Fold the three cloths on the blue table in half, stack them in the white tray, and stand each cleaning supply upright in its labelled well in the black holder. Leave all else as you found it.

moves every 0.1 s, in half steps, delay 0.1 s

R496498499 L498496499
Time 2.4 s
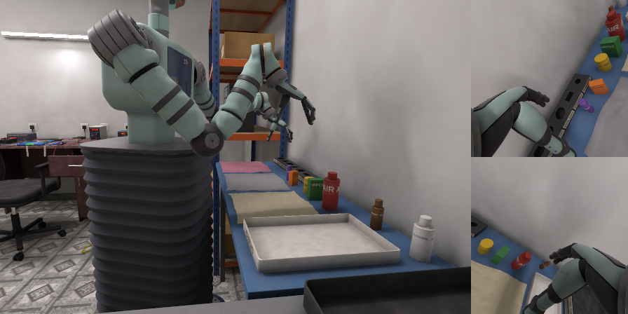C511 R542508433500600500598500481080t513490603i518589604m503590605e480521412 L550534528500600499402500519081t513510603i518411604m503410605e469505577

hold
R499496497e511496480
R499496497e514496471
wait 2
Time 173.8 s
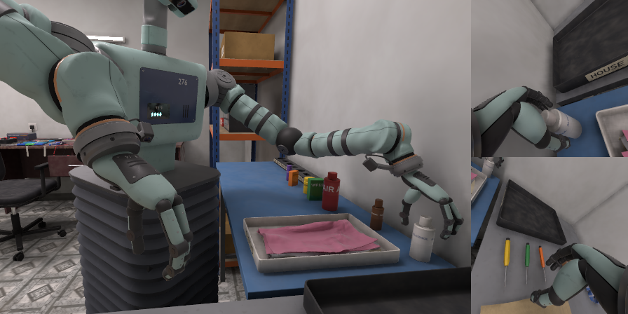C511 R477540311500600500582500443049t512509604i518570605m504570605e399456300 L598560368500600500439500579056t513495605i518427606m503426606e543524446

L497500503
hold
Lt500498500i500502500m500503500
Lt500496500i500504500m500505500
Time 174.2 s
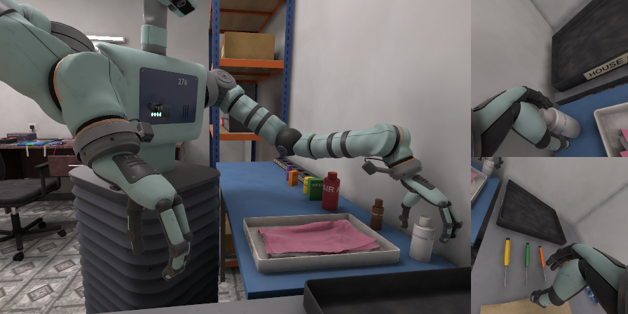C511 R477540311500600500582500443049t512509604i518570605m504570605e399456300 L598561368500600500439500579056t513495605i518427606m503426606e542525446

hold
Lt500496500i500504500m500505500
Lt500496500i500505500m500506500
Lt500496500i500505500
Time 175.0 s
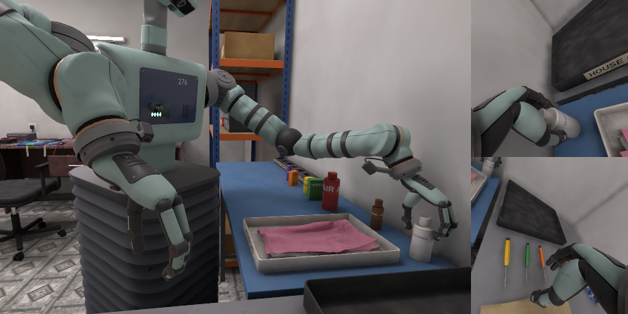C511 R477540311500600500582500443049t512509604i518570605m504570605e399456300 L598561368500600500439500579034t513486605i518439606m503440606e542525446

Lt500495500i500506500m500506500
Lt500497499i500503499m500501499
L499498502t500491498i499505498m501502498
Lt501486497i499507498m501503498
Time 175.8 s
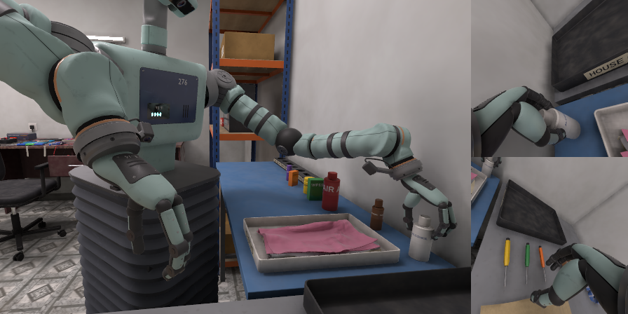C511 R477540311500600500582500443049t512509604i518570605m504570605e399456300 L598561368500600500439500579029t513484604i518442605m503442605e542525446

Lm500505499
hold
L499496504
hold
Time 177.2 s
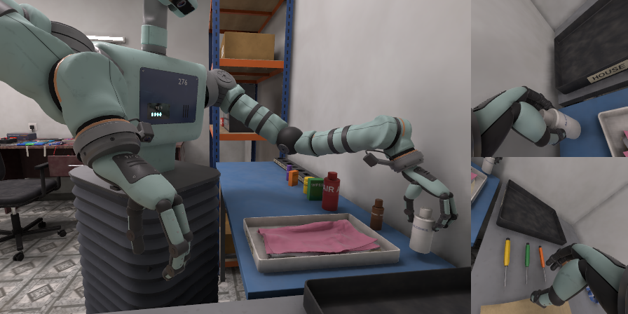C511 R477540311500600500582500443049t512509604i518570605m504570605e399456300 L598556368500600500439500579029t513484604i518442605m503442605e543524446

L496464505500498500500
L492462512
L482460523500494500500
L471458537500490500500
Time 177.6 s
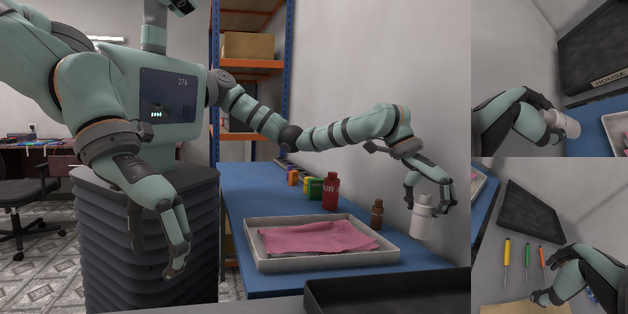C511 R477540311500600500582500443049t512509604i518570605m504570605e399456300 L597549369500600500438500578029t513484604i518442605m503442605e544523447

L461460548500486500500
L455464559500484500500
L452476562499486502500
L453488564499486502500
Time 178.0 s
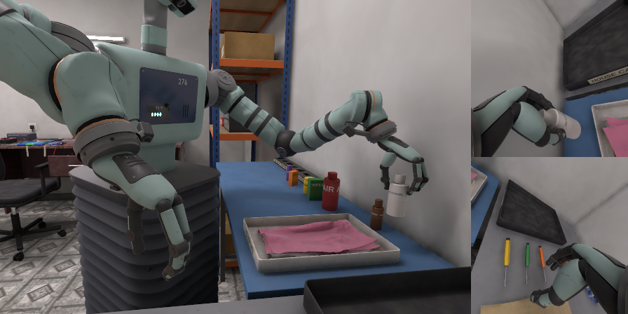C511 R477540311500600500582500443049t512509604i518570605m504570605e399456300 L588541382501600500429501571029t513484604i518442605m503442605e542529459

L452496566501484503500
L452498568502486501500
L451498570502486501500
L452498573501486503500
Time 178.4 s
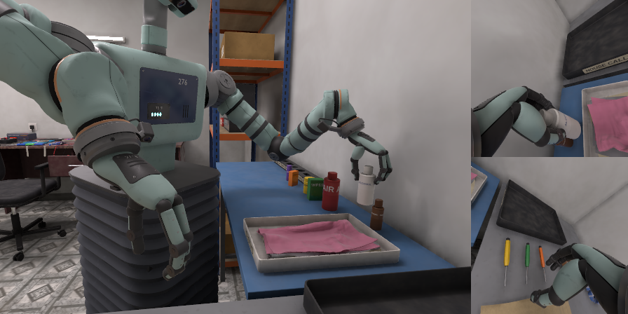C511 R477540311500600500582500443049t512509604i518570605m504570605e399456300 L579540395501600500423501563029t513484604i518442605m503442605e539534468

L451498572501488503500
L453498571500488500500
L457500566500488500500e469516549
L460500563501488503500e471514543
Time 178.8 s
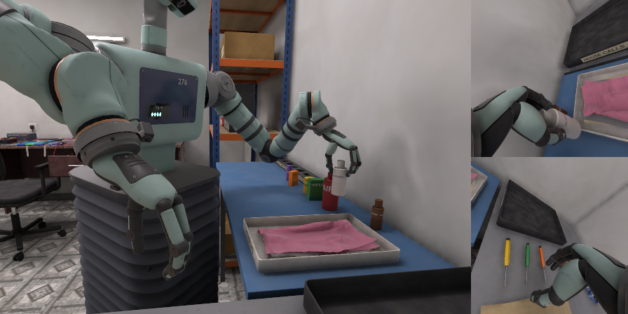C511 R477539311500600500582500443049t512509604i518570605m504570605e399456300 L568540412501600499416501555029t513484604i518442605m503442605e531540483

L461498559501490503500
L465498554502492501500
L470498547502494501500
L473498542501494503500
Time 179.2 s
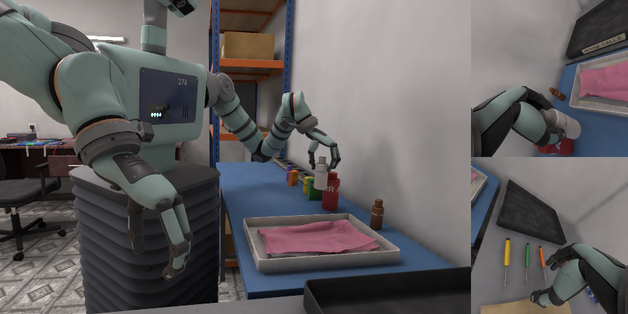C511 R477540311500600500582500443049t512509604i518570605m504570605e399456300 L562540423501600500413501550029t513484604i518442605m503442605e526541491

L477498537501494503500
L481498532500496500500
L484498528500496500500e478504520
L484498524500496500500
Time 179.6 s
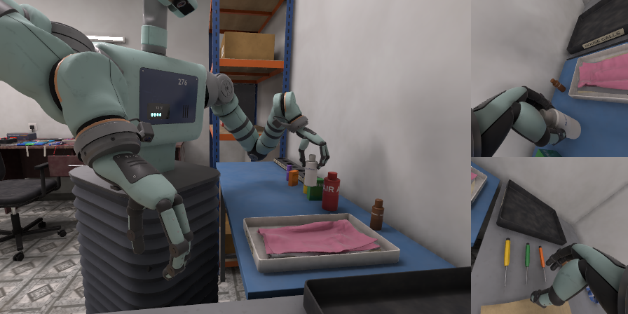C511 R477540311500600500582500443049t512509604i518570605m504570605e399456300 L557540431500600500411500546029t513484604i518442605m503442605e521541500

L489498515
hold
L499498502502500501500
hold
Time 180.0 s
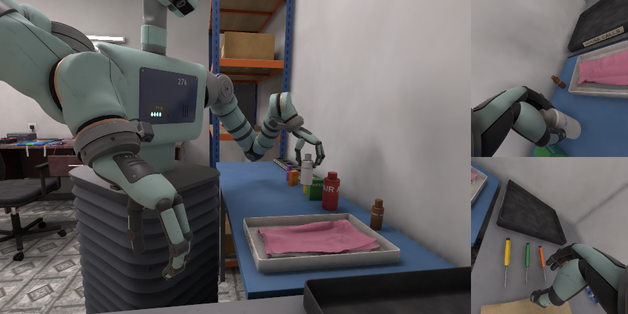C511 R477540311500600500582500443049t512509604i518570605m504570605e399456300 L556541433500600500411500545029t513484604i518442605m503442605e519541501

hold
hold
B500502506
B498506518
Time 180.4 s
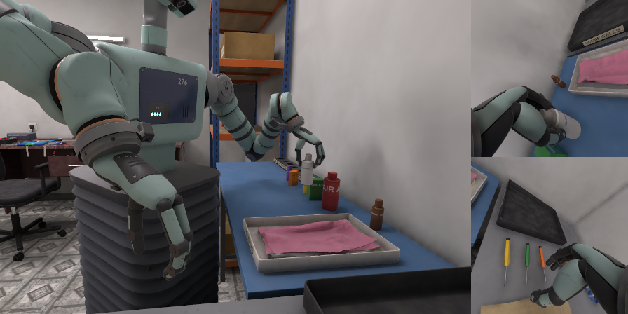C511 R478540311500600500582500443049t512509604i518570605m504570605e399456300 L556541433500600500411500545029t513484604i518442605m503442605e520541501

B497510531
B496514542
B494517551
B493520560
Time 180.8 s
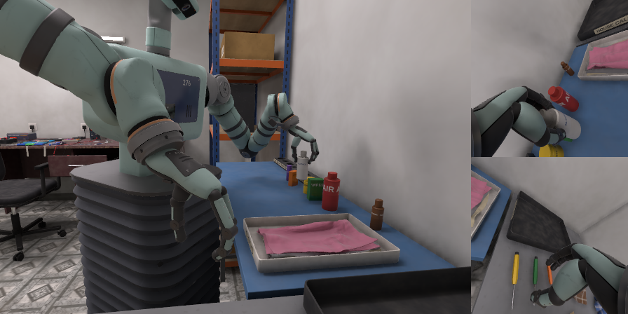C511 R491540321500600500588500452049t512509604i518570605m504570605e412456301 L556541450500600501406500535029t513484604i518442605m503442605e514541512

B492522567
B492524572
B491524574
B491524575
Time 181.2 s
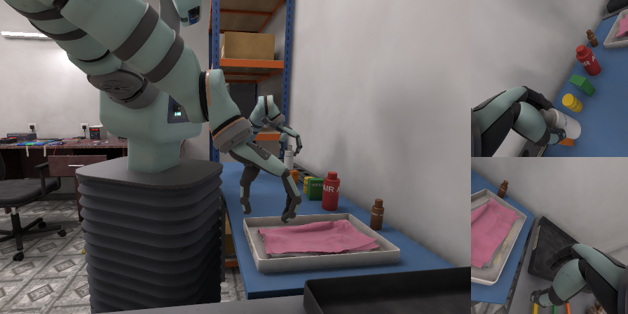C511 R518540349500600500597500475049t512509604i518570605m504570605e448456312 L550541490500600500401500512029t513484604i518442605m503442605e492541542

B491524574
B492523570
B493521564
B494518556
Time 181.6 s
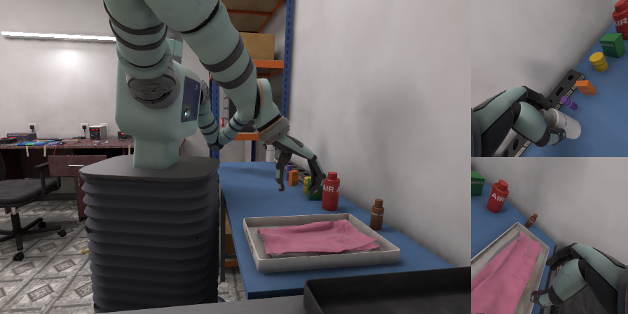C511 R533539376500600500600500494049t512509604i518570605m504570605e469456324 L537541521500600500400500493029t513484604i518442605m503442605e474541558

B495515546
B496512535
B497508524
B499504512
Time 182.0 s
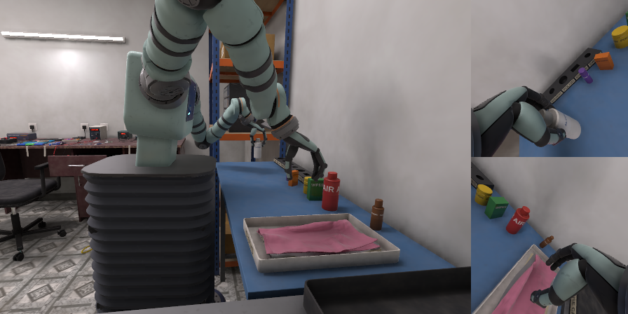C511 R541539395500600500600500507049t512509604i518570605m504570605e486456337 L526541540500600500402500480029t513484604i518442605m503442605e457541569

hold
hold
hold
hold
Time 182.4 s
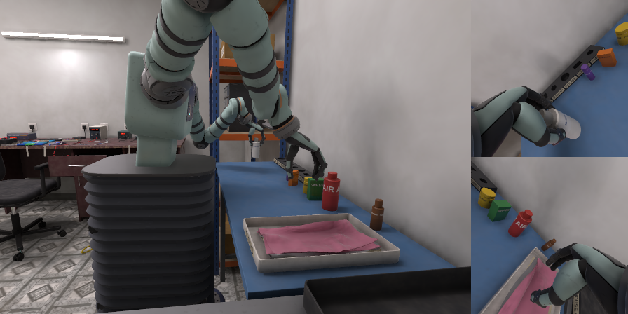C511 R542540397500600500600500508049t512509604i518570605m504570605e488456339 L525541541500600500402500478029t513484604i518442605m503442605e454541571

hold
hold
hold
hold
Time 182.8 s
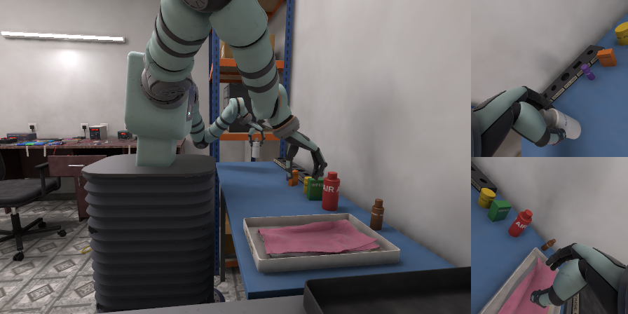C511 R542539397500600500600500508049t512509604i518570605m504570605e488456339 L525541541500600500402500478029t513484604i518442605m503442605e454541571

L506496508
L513496517500498500500
L518498523
L521498526500498500500
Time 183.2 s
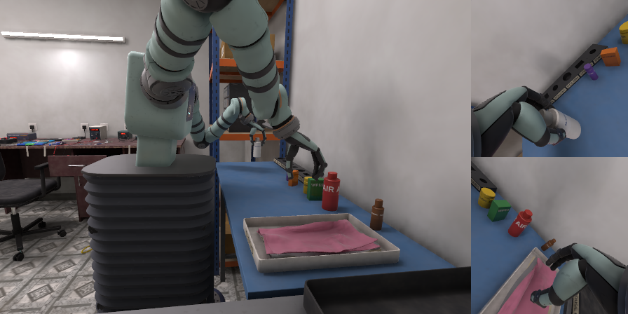C511 R542540397500600500600500508049t512509604i518570605m504570605e488456339 L528541544499600500403499478029t513484604i518442605m503442605e455540571

L523496531501496498500
L528496535501496498500
L535498539
L540500545500496500500
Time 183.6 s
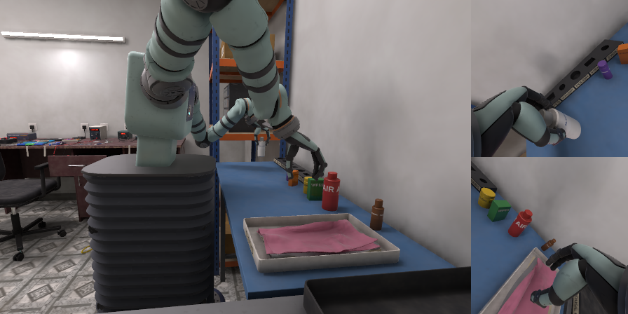C511 R542540397500600500600500508049t512509604i518570605m504570605e488456339 L534541550500600500403500476029t513484604i518442605m503442605e457539572

L544502551501494498500e523498495
L547504554501496498500e525498494
L549504554501496498500e530492499
L551504555501496498500e531490502
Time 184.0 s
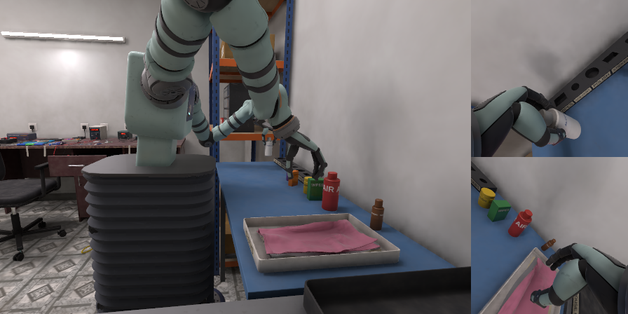C511 R542540397500600500600500508049t512509604i518570605m504570605e488456339 L545542562500600500404499473029t513484604i518442605m503442605e461538571

L550506553e534488501
L549506550503498499500
L547506548503496499500
L545506542
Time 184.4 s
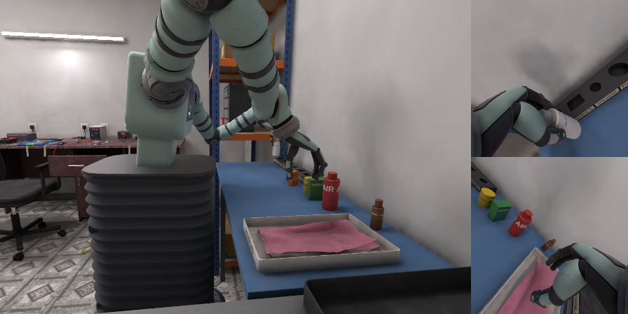C511 R542539397500600500600500508049t512509604i518570605m504570605e488456339 L556544573499600500404499471029t513484604i518442605m503442605e468535572

L539508536
L534510530
L528512524
L523510520
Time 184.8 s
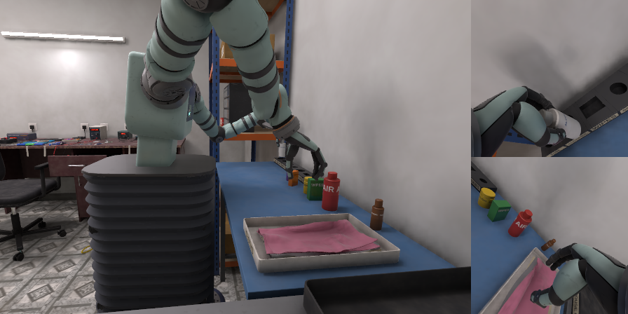C511 R542539397500600500600500508049t512509604i518570605m504570605e488456339 L565547581500600500405500470029t513484604i518442605m503442605e475532572

L518510516
L515508513
L513506511
L510504508
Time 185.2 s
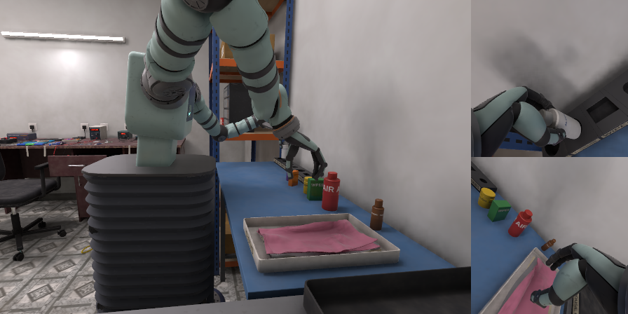C511 R542539397500600500600500508049t512509604i518570605m504570605e488456339 L570550585500600500405500470029t513484604i518442605m503442605e479530571

L505502504
L500498500
hold
hold
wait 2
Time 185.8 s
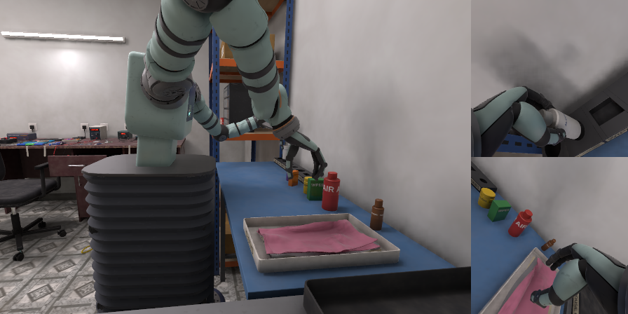C511 R542539397500600500600500508049t512509604i518570605m504570605e488456339 L571551585500600500405500470029t513484604i518442605m503442605e479530571

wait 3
L499498497
L499502497
L498506499
L498508499
L498506499
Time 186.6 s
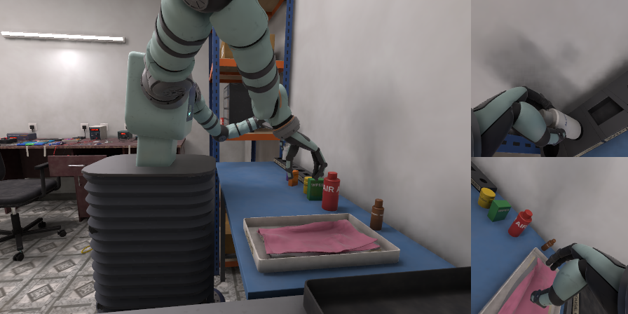C511 R542540397500600500600500508049t512509604i518570605m504570605e488456339 L571553585500600500405500470029t513484604i518442605m503442605e479531571

L498504499
L498504499
L498502499
L498502499
